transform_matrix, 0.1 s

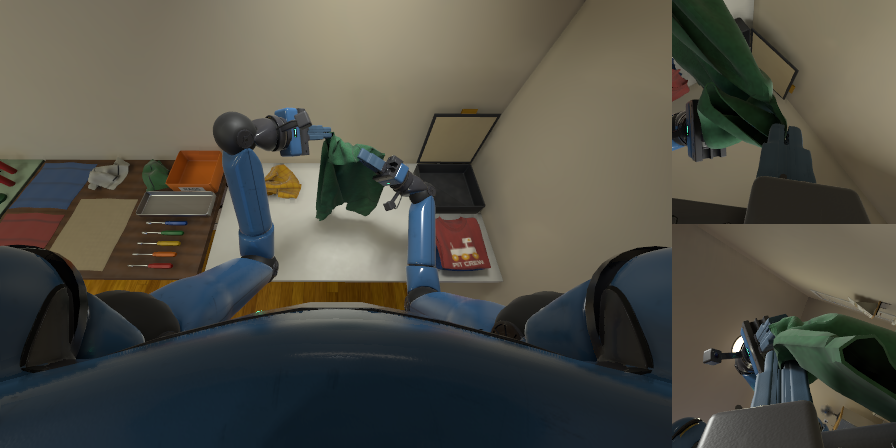R 534 -70 425, 24 85 48, 50 31 -81, 3. L 551 30 486, 56 -69 -46, 69 7 72, 2. Base. Head 0 63. Camera 94 0 881, 45 0 -89, 0 -100 0
right matrix: 0.835 0.496 0.238 0.534 -0.428 0.315 0.847 -0.070 0.345 -0.809 0.475 0.425; gripper: 0.003
left matrix: 0.469 0.686 0.557 0.551 0.720 0.068 -0.690 0.030 -0.511 0.725 -0.462 0.486; gripper: 0.002
base: 0.000 0.000 0.000
head: 0.003 1.098

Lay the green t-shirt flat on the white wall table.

right matrix: 0.798 0.564 0.213 0.535 -0.411 0.252 0.876 -0.074 0.440 -0.787 0.433 0.432; gripper: 0.006
left matrix: 0.465 0.691 0.553 0.552 0.727 0.058 -0.684 0.034 -0.505 0.721 -0.475 0.481; gripper: 0.000
